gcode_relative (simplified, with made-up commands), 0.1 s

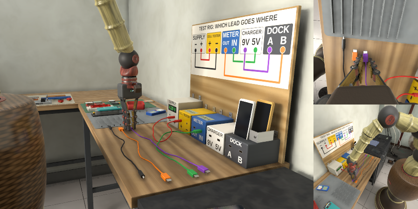R 595 -77 23, 0 -1 -100, 89 -46 1, 16. Base. Camera -234 -738 328, 83 53 -20, 54 -84 0

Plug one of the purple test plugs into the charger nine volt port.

G91 G1 X-2.5 Y-5.8 Z14.5 A0.1 B-0.2 C-2.0 S0.0
